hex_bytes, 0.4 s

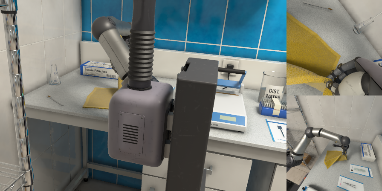R -90 368 1301, 33 94 -10, -90 34 26, 0, tips 14 40 101, 19 50 105, 3 48 104, -11 43 102. Camera 481, 2 35 94, 100 -6 0

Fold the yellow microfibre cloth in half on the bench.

7BCA7878A8B27AD720FFF800800800800800800800800800800800800
